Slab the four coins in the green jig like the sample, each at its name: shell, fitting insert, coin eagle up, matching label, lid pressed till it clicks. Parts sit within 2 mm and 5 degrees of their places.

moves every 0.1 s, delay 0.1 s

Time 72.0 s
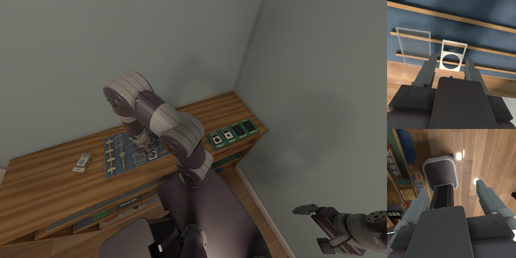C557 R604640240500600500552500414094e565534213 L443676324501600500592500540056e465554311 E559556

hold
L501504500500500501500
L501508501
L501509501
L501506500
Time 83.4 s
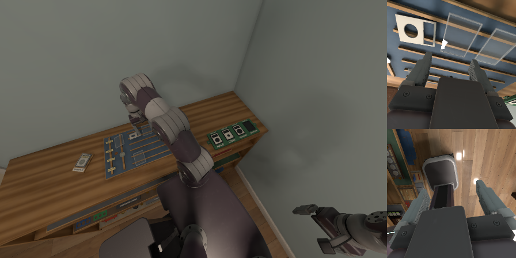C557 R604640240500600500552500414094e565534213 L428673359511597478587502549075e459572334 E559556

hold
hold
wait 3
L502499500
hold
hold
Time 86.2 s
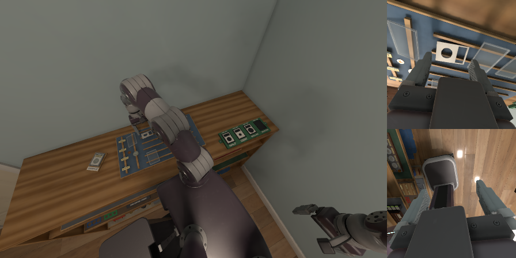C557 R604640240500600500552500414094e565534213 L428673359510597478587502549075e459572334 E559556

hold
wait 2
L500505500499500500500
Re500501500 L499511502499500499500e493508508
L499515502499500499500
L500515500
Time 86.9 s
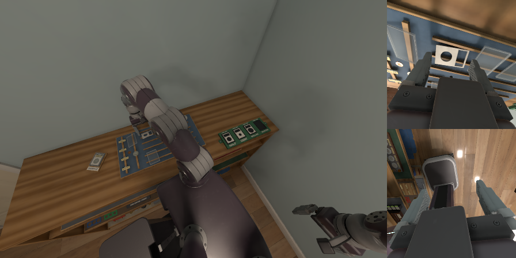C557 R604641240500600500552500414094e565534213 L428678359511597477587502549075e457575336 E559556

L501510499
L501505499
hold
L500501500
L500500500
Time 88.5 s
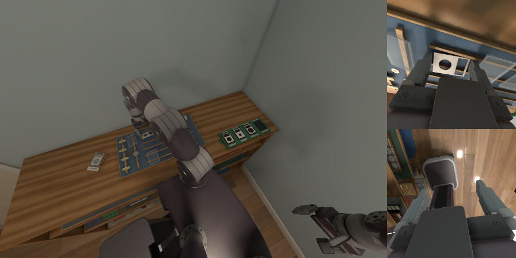C557 R604641240500600500552500414094e565534213 L428682359508597478587503549069e457577337 E559556

hold
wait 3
L501495500
L502490500
L510484500500498500500
L522481500500495501500
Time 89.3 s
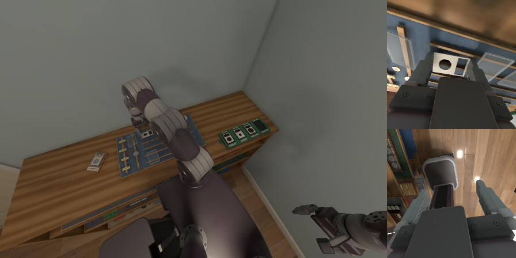C557 R604641240500600500552500414094e565534212 L431677359509597478586504551069e459574336 E559556

L539486500500491501500
L552493502500488502500
L558498502499486502500
L559499503499485502500
L559499503500485501500
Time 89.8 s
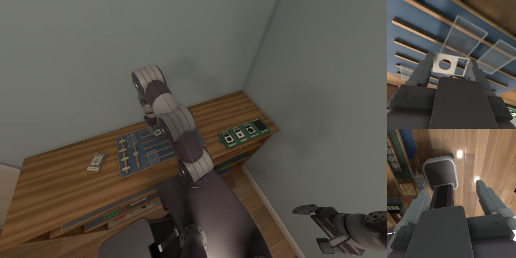C557 R604641240500600500552500414094e564534213 L454675361509597479574508567069e472564337 E559556

L559499502500486501500
L559499502500486501500
L559499502501485502500
L560500502501485502500
L559499502501485501500
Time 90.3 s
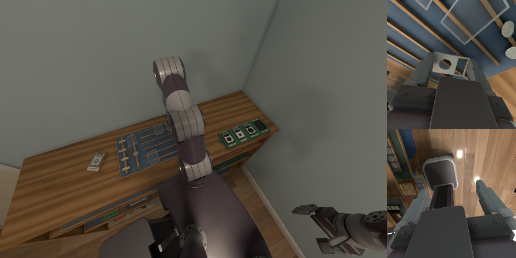C557 R604641240500600500552500414094e564534213 L485675362509598483554510584069e490558339 E559556

L559499502501485501500
L559499503501486501500
L559500502501486501500
L559499502501485502500
L559499502501485502500
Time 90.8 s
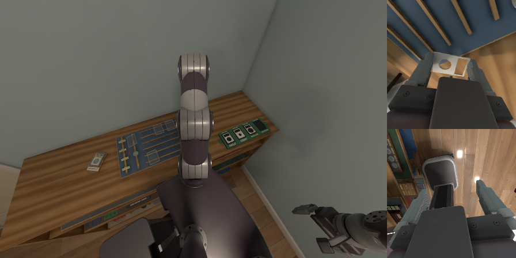C557 R604641240500600500552500414094e564534212 L515675363509599486530511595069e508557339 E559556

L560499503501485501500
L559499503502486501500
L559499503502486502500
L559499502502485502500
L559499503502485501500
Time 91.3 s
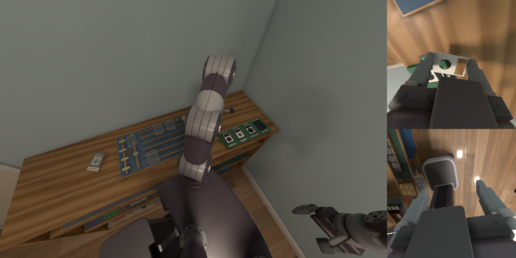C557 R604641240500600500552500414094e564534212 L545675365506599491504509600069e527558337 E559556

L558499502502486501500
L558499502502486502500
L558499503502486502500
L559499503502486502500
L559499502502486502500
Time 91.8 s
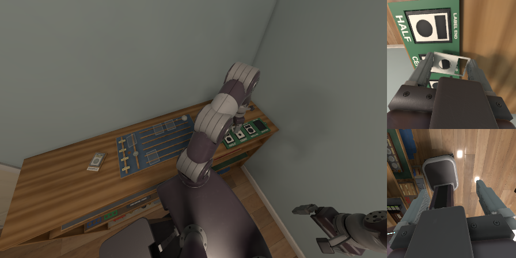C557 R604641240500600500552500414094e564534213 L575675367503600495478505597069e545565335 E559556

L557500502503486502500
L549501502503487502500
L539502501502490501500
L524504501
L511505500501498499500
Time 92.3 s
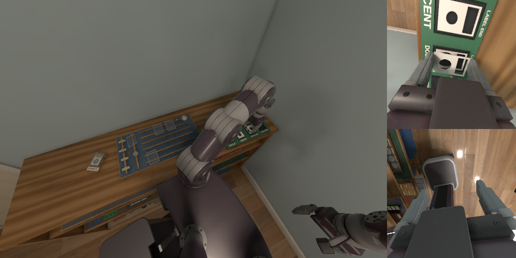C557 R604641240500600500552500414094e563534212 L597676368499600499460501592069e557575333 E559556

L504503500
hold
hold
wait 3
L498499500
hold
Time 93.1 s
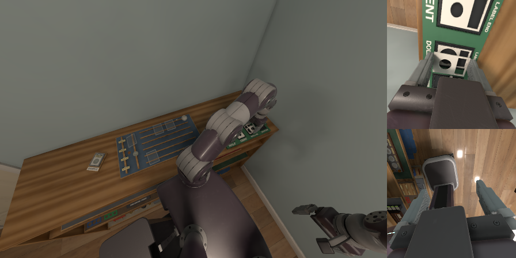C557 R604641240500600500552500414094e564534212 L598677368500600500459500591069e558576333 E559556

L498499499
hold
hold
B501500500
B509499500
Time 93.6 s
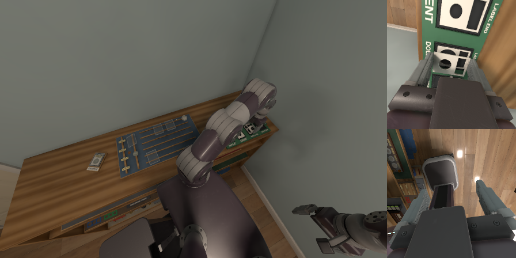C557 R604641240500600500552500414094e564534212 L598677368500600500459500591069e558576333 E559556

B523497500
L502500501 B537496501
B542495501
B538496500
B526497500
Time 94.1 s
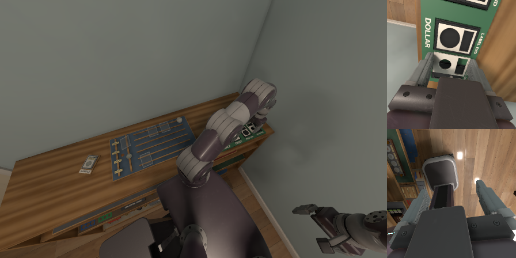C557 R604641240499600500552500414094e565534213 L598678368500600499459500591069e559576333 E559556

L495495497500500500500
hold
L495496497
hold
hold
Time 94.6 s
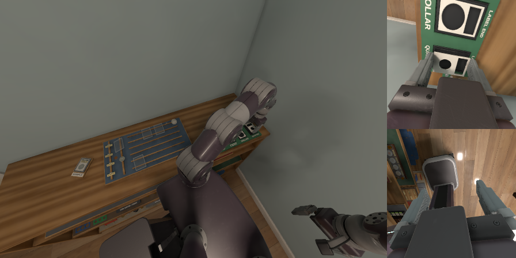C557 R604641240500600500552500414094e565534213 L599676369500600499459500591069e559576334 E559556

hold
hold
hold
hold
hold
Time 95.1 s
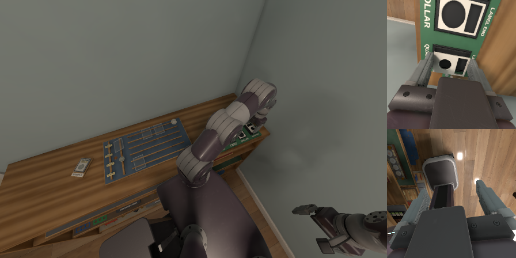C557 R604641240500600500552500414094e563534212 L598677368500600499459500591069e558576333 E559556

hold
hold
hold
L500505499
L500510499
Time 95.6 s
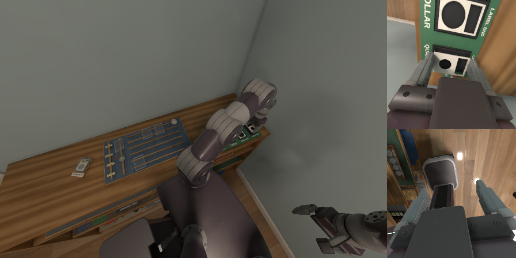C557 R604641240499600500552500414094e563534212 L598677368500600499459500591069e558577333 E559556

L500511500
L500507500
L500504499
L500501499
hold
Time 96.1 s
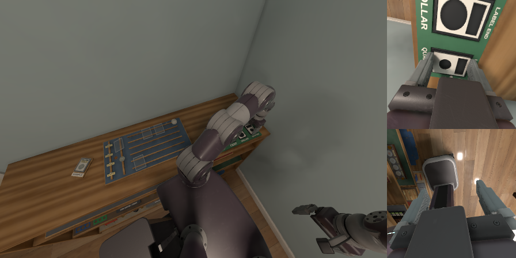C557 R604641240500600500552500414094e563534212 L598682368499600499459500591069e559579334 E559556

hold
hold
L499500499500500500506
hold
hold
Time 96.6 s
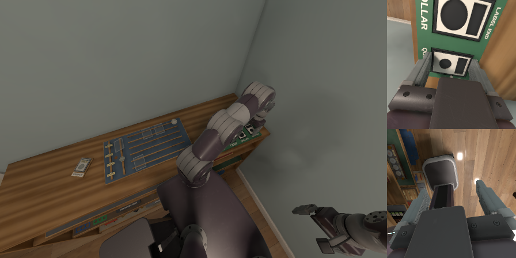C557 R604641240500600500552500414094e564534213 L598682368499600500459500591075e559579334 E559556

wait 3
L497495500
L494490500500501500500
L486484501501505500500
L475482502502509501472
L462482504503514502500
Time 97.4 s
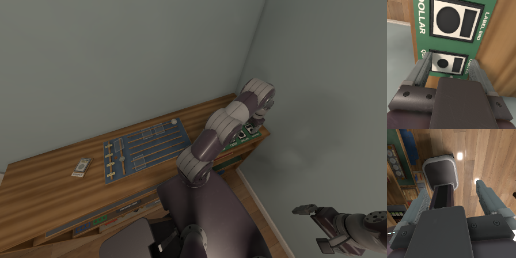C557 R604641240499600500552500414094e563534212 L593677369499600501466499594074e555573333 E559556

L452483505504517502500
L447486506504519503500
L446489506504519504500
L446491506504519505500
L446493506504519505500
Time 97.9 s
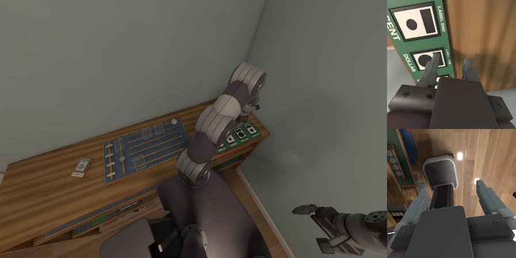C557 R604641240499600500552500414094e564534212 L564670372496599510502490600047e541560332 E559556

L445494506504519505500
L445495506504519505500
L444495506504518506500
L444496506504518506500
L445497506504519506500
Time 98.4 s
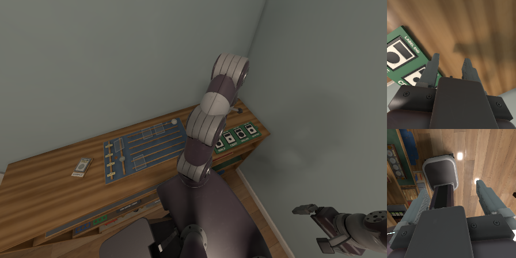C557 R604641240499600500552500414094e564534213 L538668375493598518532486594047e527553331 E559556

L445498506504519507500
L445498506504518508500
L445498507503518508500
L445499506503518508500
L444501506503518508500
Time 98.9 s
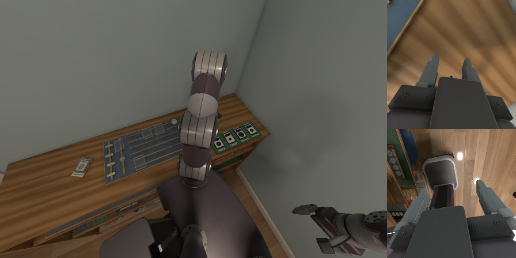C557 R604641240499600500552500414094e564534213 L510668379489596527563486576047e512552331 E559556

L445501507503518508500
L445502507503517509500
L445504506503517509500
L447505506503517509500
L454506505502515509500
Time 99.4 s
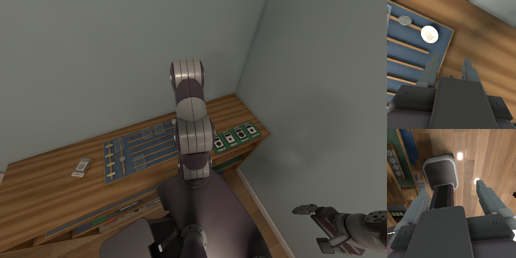C557 R604641240499600500552500414094e564534213 L483670382487593535585493552047e497557328 E559556

L464508504502512508500
L475509503502507505500
R501500499 L485509502501504503500
L493506501
hold
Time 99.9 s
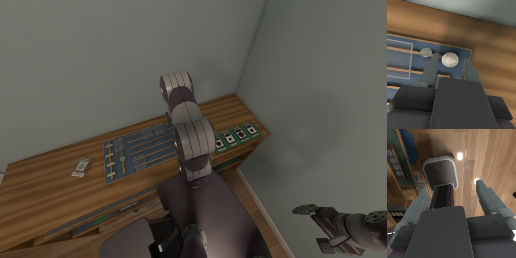C557 R604641240500600500552500414094e564534213 L471675384485591538592499540047e492564327 E559556

hold
hold
hold
L500499499
hold
L501499499
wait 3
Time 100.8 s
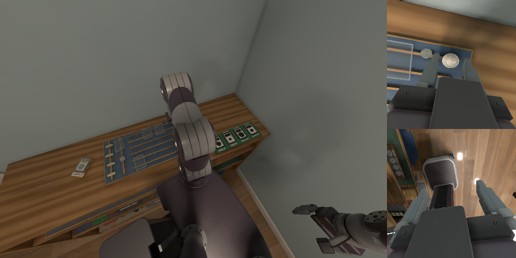C557 R604641240500600500552500414094e564534213 L471675384484591539592499540047e492564326 E559556

L500507498
L501514498
L501513499
L501508500
L500504500
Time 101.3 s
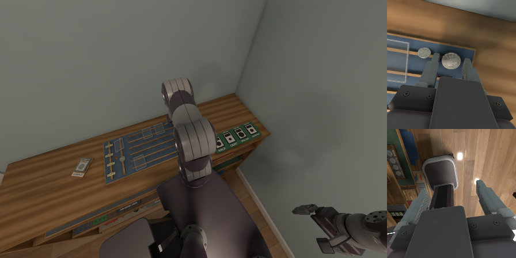C557 R604641240500600500552500414094e564534213 L471681383484591539592499540047e492569326 E559556

hold
hold
hold
hold
L500499499500500500489
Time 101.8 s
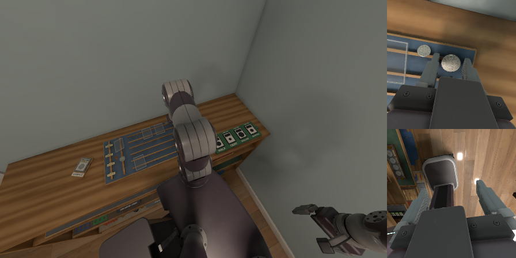C557 R604641240500600500552500414094e564534213 L471681383484591539592499540047e492570326 E559556

hold
hold
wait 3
L500496499
L501493499
L505490499499500500500
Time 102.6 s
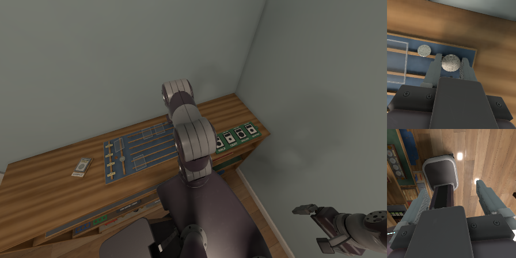C557 R604641240500600500552500414094e564534213 L471680383484591539592499540038e492568326 E559556

L510488497498500499500
L518490495497500499500
L525494493497500498500
L528497493497501498500
L529498493496501498500
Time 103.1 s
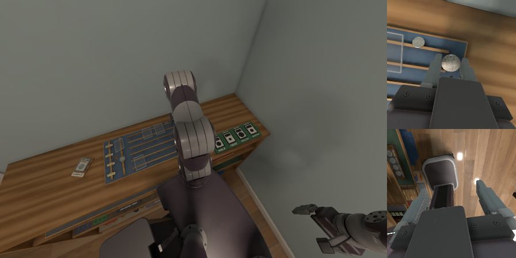C557 R604641240500600500552500414094e564534213 L481676381486593534592499540038e496562328 E559556

L529500493495502499500
L529501493495505500500
L528500493495509501500
L527500492495512501500
L527500492494515502500
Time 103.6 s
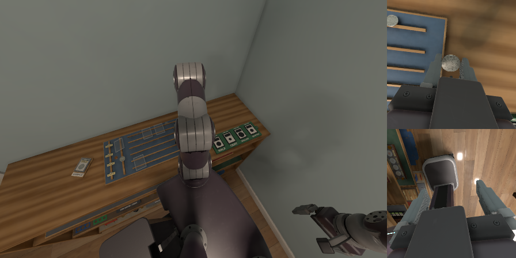C557 R604641240500600500552500414094e564534213 L494676378488595528595503531038e503558333 E559556

L527500493494517503500
Re500501500 L527500493494519503500e515492517
L526500493494519502500
L525500493494519502500
L525500494494519502500
